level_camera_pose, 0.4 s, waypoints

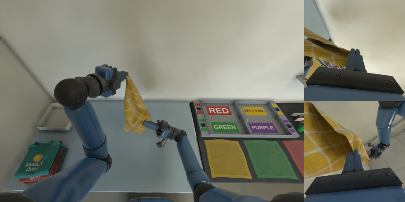R -33 613 370, -86 -50 9, 17 -45 -87, 2. L -110 348 426, 43 40 81, 17 -92 36, 2. Base. Head 0 50. Camera 976, 0 77 64, 100 0 0
R492653342414450509517455413002 L472587357543540581517408536002 B500500500 E500500

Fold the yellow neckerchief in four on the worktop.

R500652342407464506506469405004 L470594357537545581516411542000
